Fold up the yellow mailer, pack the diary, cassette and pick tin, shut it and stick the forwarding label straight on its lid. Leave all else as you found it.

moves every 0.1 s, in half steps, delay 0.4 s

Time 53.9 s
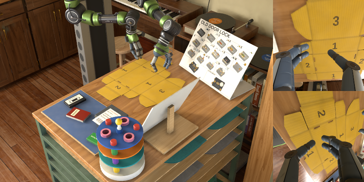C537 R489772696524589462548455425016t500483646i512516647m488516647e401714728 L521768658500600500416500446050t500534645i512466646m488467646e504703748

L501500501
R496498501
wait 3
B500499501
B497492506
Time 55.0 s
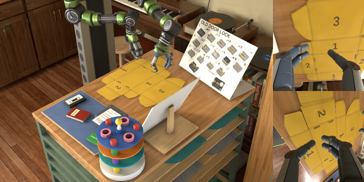C537 R489772696525589462549455425016t500483646i512516647m488516647e400714728 L522769659500600500416500445050t500534645i512466646m488467646e504703748

R493498499 B479447539
B481452535
B485463529
B491477519
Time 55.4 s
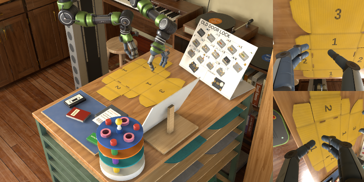C537 R476772698528589464556455430016t500483646i512516647m488516647e385715721 L513768664500600500422500438050t500534645i512466646m488467646e486703751

B497491508
hold
hold
hold
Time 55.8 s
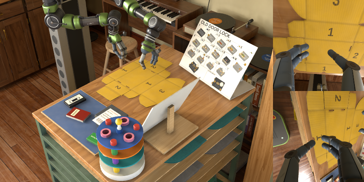C537 R464772698532589467561454435016t500483646i512516647m488516647e373714714 L504768667500600500428500431050t500534645i512466646m488467646e472703752

hold
hold
hold
hold
